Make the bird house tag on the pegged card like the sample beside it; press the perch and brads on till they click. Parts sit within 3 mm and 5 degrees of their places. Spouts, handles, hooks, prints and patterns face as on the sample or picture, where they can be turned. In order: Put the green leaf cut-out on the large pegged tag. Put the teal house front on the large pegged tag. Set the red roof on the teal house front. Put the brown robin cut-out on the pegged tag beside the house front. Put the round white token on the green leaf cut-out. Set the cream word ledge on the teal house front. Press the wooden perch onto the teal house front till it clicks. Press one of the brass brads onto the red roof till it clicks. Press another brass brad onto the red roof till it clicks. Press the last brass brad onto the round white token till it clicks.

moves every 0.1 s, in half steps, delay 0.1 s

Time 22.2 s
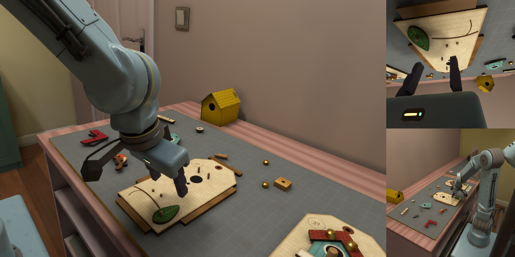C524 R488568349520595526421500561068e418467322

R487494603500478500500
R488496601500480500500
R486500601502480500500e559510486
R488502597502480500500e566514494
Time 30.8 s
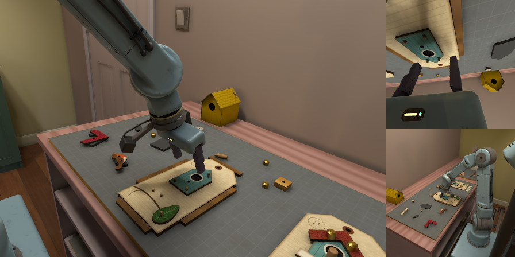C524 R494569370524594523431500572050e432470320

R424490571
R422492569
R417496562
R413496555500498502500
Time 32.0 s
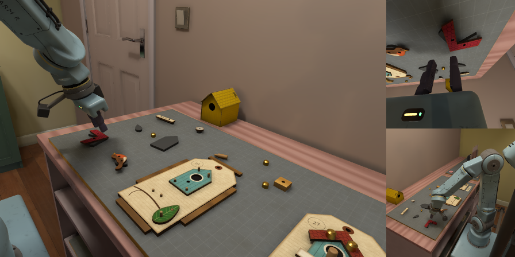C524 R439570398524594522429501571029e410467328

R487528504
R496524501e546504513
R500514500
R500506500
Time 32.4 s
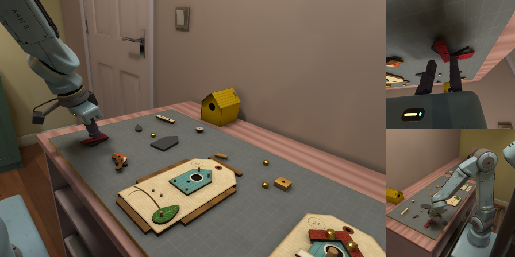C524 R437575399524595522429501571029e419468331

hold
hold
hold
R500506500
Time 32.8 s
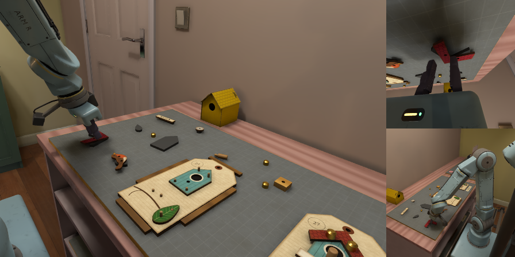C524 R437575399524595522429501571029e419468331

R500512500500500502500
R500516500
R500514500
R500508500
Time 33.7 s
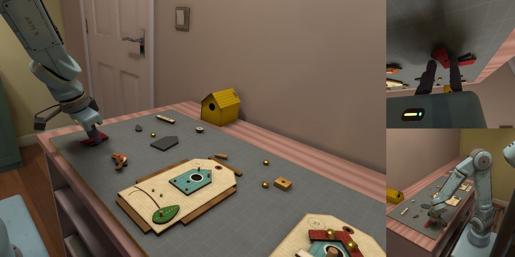C524 R437578399523595522429500571029e423469333

hold
hold
hold
hold
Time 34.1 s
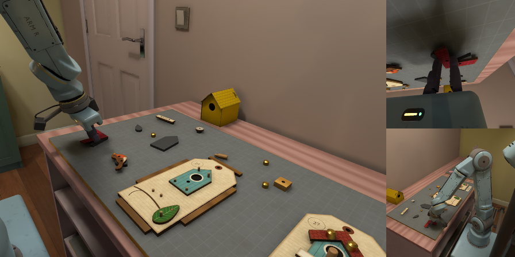C524 R437578399523595522429500571018e423469333

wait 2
R502488500
R502476500
R509470496502498500500
R520470489502494500500
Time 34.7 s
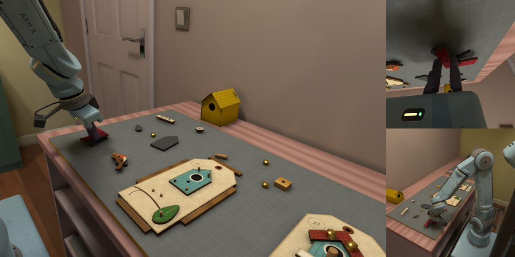C524 R437575399523595522429500571018e417468330

R525468486500492500500
R533474484500490498500
R547484478500486498500
R558490470500484500500
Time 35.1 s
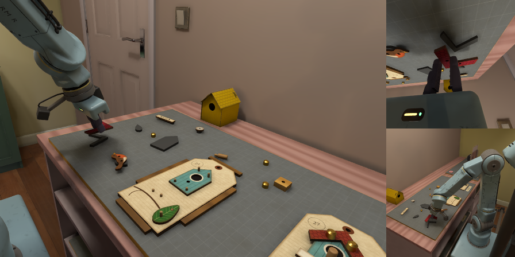C524 R445569395521595525424500565018e406467328

R567492466500482500500
R572492462500478500500
R579492460500476500500
R586492455498476500500
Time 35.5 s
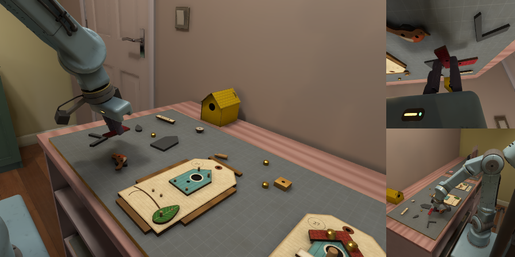C524 R459567388517595528416499554018e410467326

R592494452498474498500
R596496451500472498500
R595498450500472500500
R595502450500472500500
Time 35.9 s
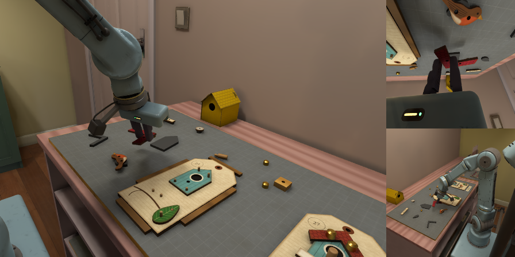C524 R479566378511595530407499537018e423468324

R594504452500472500500
R594504452500472500500
R588506453500474500500
R579508458500478498500
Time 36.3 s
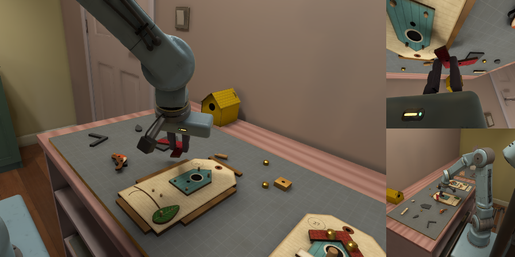C524 R500566367504595532401499517018e440472320

R563510467500482498500
R538514479500488500500
R522522490500494500500
R509524498
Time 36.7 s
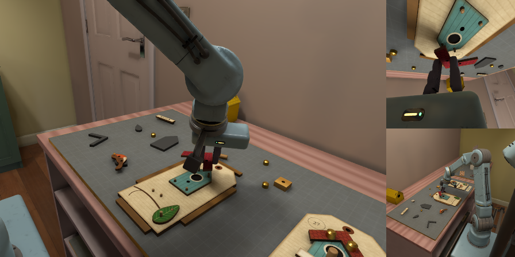C524 R511569361501595533400499505018e450476317

R502520500
R500510500
hold
hold
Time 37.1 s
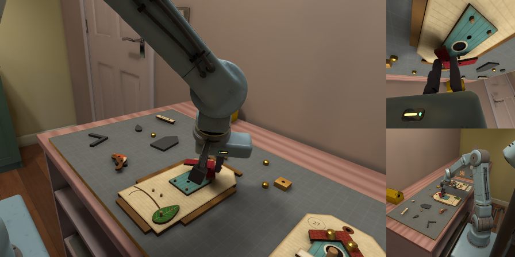C524 R512573360501594533400499504018e452476317

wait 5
R500504500498498500500
R500508500
R500510500500498500500
R500508500
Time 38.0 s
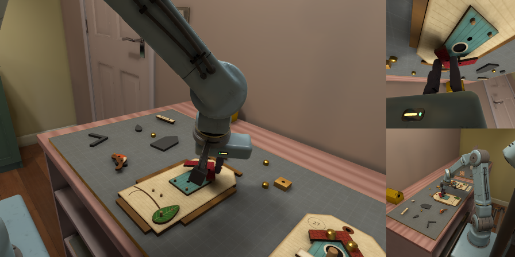C524 R512574360501595532400500503018e452477317

R500508500
R500510500
R500510500
R500506500
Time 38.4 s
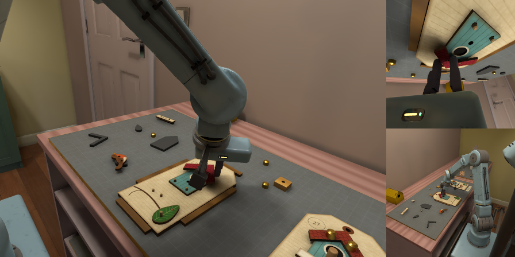C524 R512576360500595532400499503018e454478317

R500504500
hold
hold
R500500500500500500510
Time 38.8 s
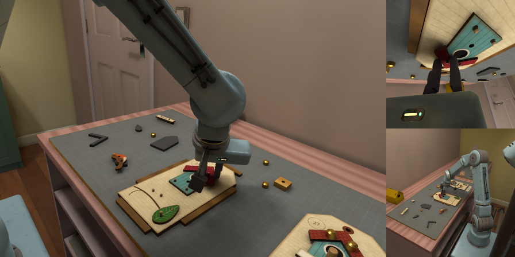C524 R512576360501595532400500503018e454478317

R500500500500500500507
hold
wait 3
R498500500
R498498500
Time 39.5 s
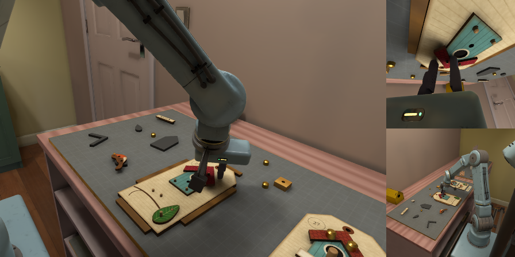C524 R512576360501595532400500503025e454478317

R498488500
R496478501500500500510
R477470506496494499500
R453466510492486501500
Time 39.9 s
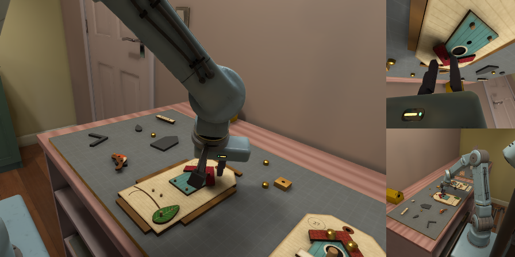C524 R511573360501595532400500503028e450476317

R426474517486478499500
R407488520482472499500
R396494522482470499500
R396496522482470499500
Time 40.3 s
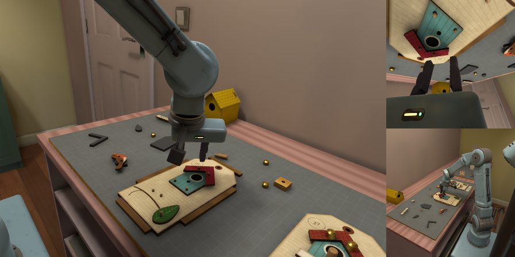C524 R494569364497598521401500485035e435470322

R398500522480470496500
R398504522481470494500
R407506520483474495500
R420508516487478496500
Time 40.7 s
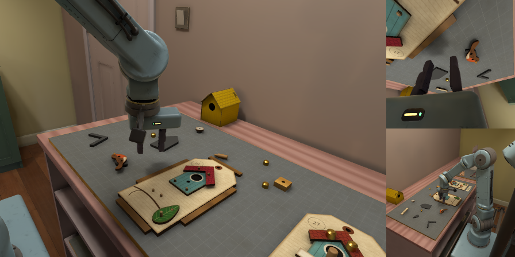C524 R469569369498600504408500462035e421468326

R441516512491482496500
R464524508494488497500
R483526505
R493522503
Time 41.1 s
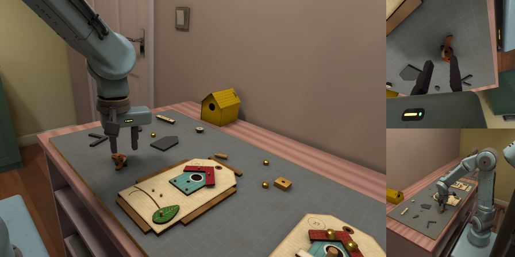C524 R460573371500600499412500453035e419468327

R500514500
R500506500
hold
hold
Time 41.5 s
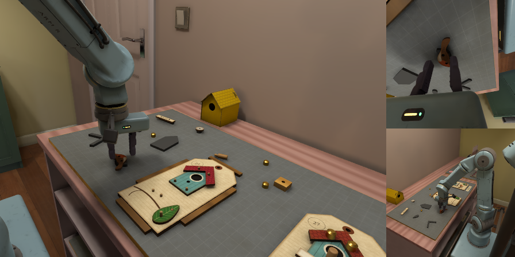C524 R460575371500600499412500453035e421468327

hold
R502506500
R502512500498500500500
R502516500
R500514500
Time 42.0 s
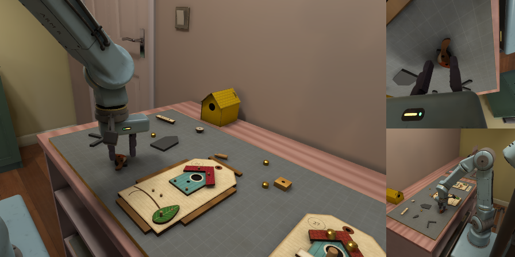C524 R460578371500600499412499453035e424468328

R500508500
hold
hold
R500500500500500500465
hold
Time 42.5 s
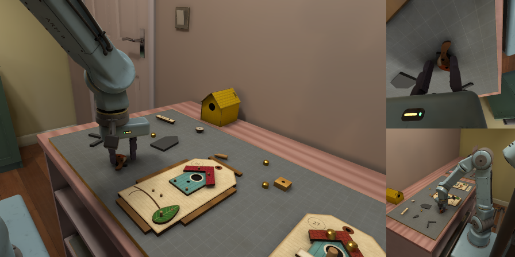C524 R460579371500600499412499453035e425469328

hold
hold
hold
hold
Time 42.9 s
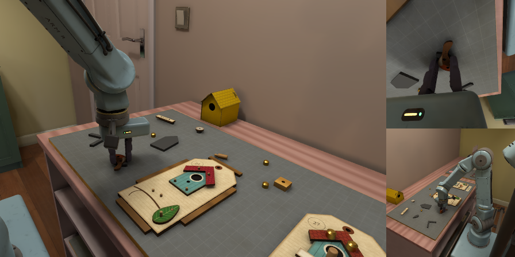C524 R460579371500600499412499453024e425469328

hold
hold
R500488500
R500476498500504500500
R505466495500516500500
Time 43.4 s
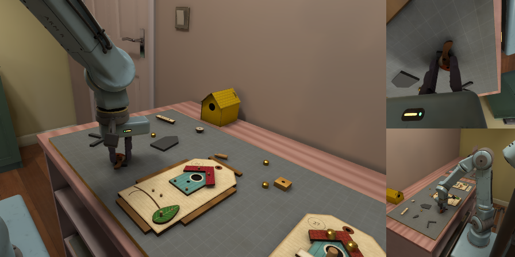C524 R460575371500600499410500456023e422468328

R512464492500528500500
R514474490500536500500
R514486488500540500500
R515492486500540500500
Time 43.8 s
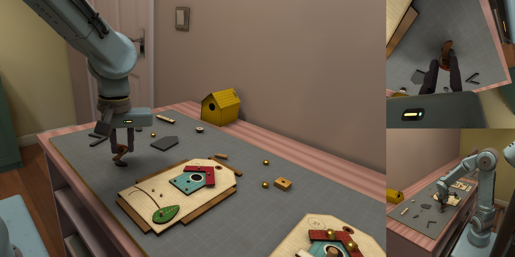C524 R463570369500600499402499482023e418467326

R514496488500540500500
R514498488500540500500
R515498486500540500500
R515498486500542500500
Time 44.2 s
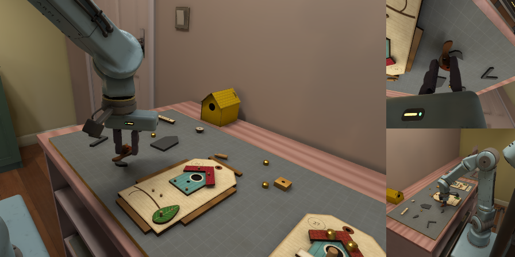C524 R466570366499600499400500508023e418467326

R516498489500542500500
R516500489500540500500
R514500488500540498500
R514498488498540498500
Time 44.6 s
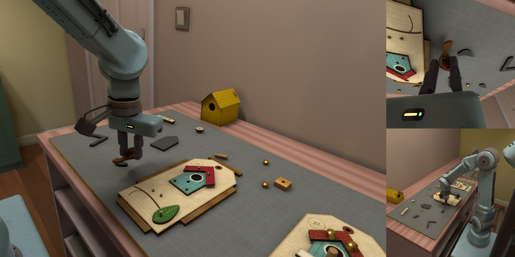C524 R469569364500600500408500539023e419467325

R515498486498542500500
R514500488500540500500
R514500488500540500500
R515500486500540500500
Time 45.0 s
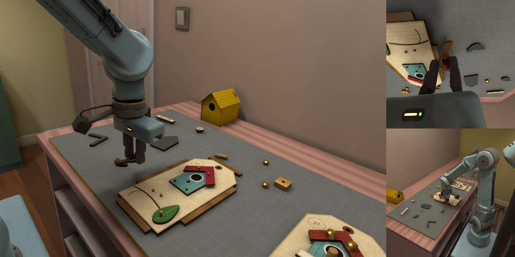C524 R472569361500600499425500566023e420468325

R515500486500540500500
R514500488500542500500
R516500489500540500500
R516500489500540500500
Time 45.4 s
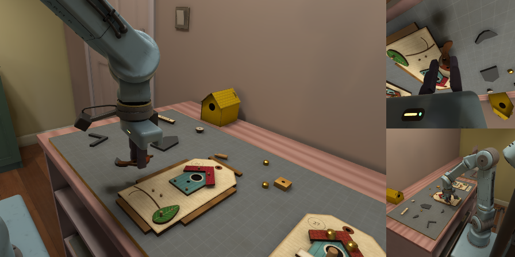C524 R476569358500600499451500587023e422468325

R514500488500540500500
R515502486500542500500
R515502486500540500500
R514502488498540500500
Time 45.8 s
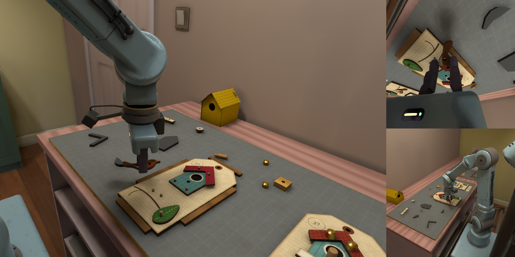C524 R479569356499600500477500597023e423468324

R514500488498542500500
R514502488500542500500
R515502486500540500500
R515502486500540500500
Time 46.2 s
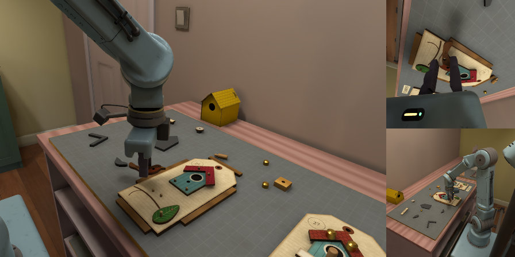C524 R482570353499600499509501600023e425468324

R514500488500540500500
R514502488500540500500
R514502488500540500500e512502492
R514504488500540500500
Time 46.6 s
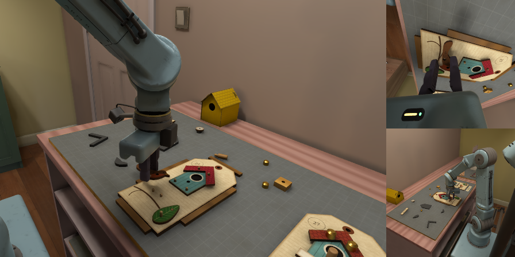C524 R485570350499600500538501592023e428469324

R515506486498540500500
R514512490498536500500
R512518492500530498500
R507522495500518500500
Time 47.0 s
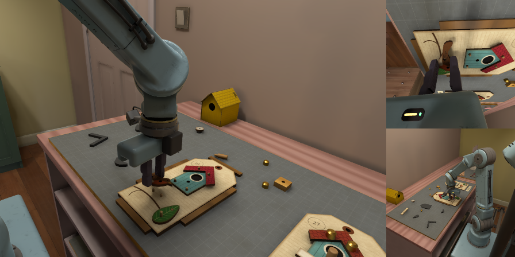C524 R488573348499600499562501579023e431469323

R500522498500508500500
R500514498
hold
R500500500
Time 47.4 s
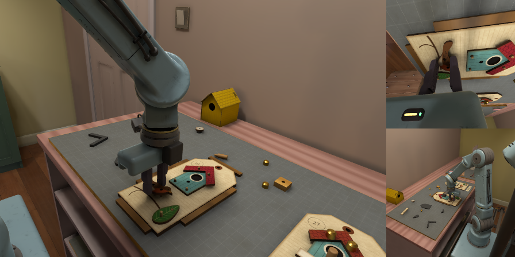C524 R489576347499600499565501576023e434470323

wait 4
R500502500
R500504502504498501500
R500506502
R500508500
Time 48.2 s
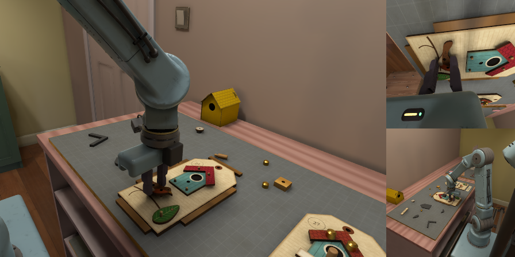C524 R489577348499600501564500577023e434470323

R500510500
R500508500
R500506500
hold
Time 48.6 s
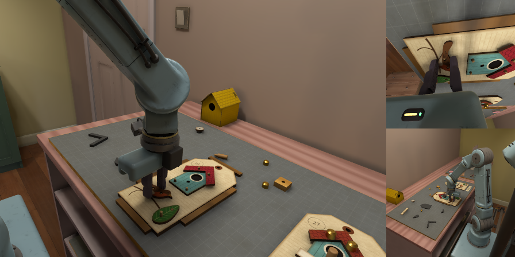C524 R489578348499600501564500577023e435471323

hold
hold
R500500500500500498510
R500500500500500498507
hold
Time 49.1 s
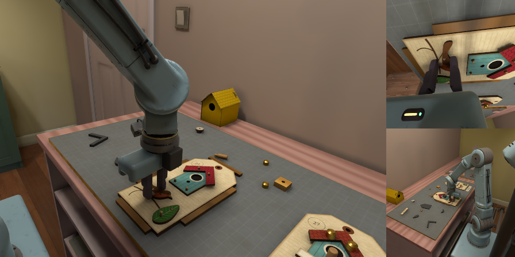C524 R489578348500600501564499577030e435470323

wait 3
R502500502
R504498503
R502490502
R501478504500498500500
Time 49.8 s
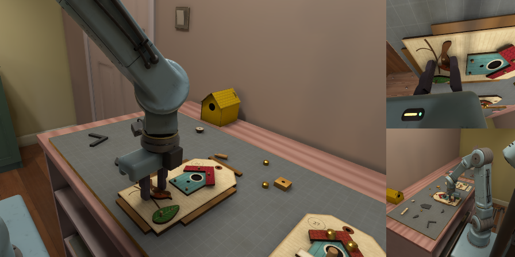C524 R489577348500600501564499577031e435470323

R505464519498492500500
R510458536496484497505
R515468560495474493500
R520484577496468491500
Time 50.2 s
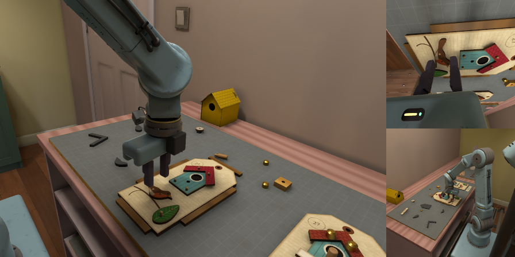C524 R490570354502600499557500582035e432470325

R523494584496466491500
R521494583496466491500
R521492583496466491500
R523494584498464489500e536516525
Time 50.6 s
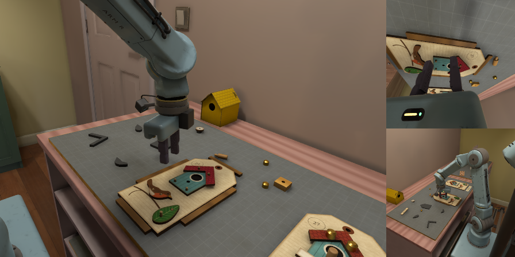C524 R495568372509600497534500594036e439472331

R521496583498464489500e536516527
R521498583498466489500e535518531
R521500587500466488500
R521500585500466488500
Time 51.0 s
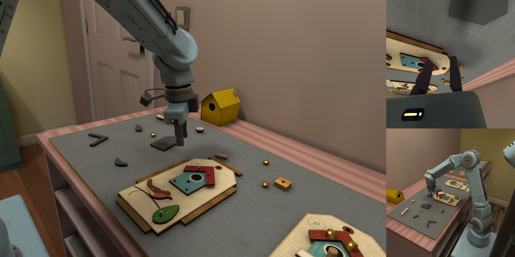C524 R500567390517599498508500600036e447477338

R521500583500466490500
R523504586502466490500
R521506583502466488500
R521504585502466488500
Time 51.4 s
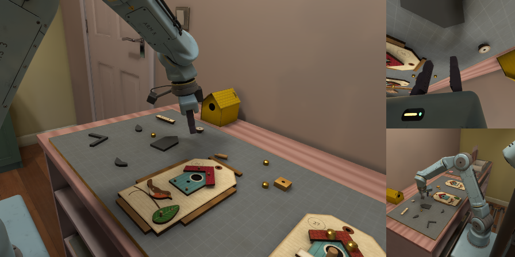C524 R505568409525597504482500598036e454482347

R520504581504468491500
R519508575504470491500
R513516553503478492500
R506526534503486496500
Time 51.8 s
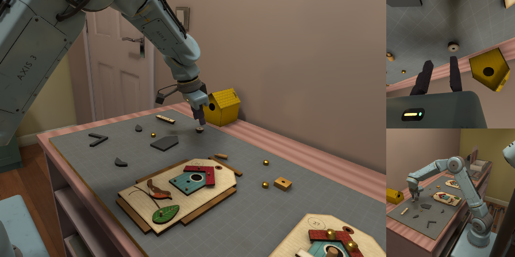C524 R509569426530595512459501591036e459488354

R503528515
R501524504
R500512498
R500504498
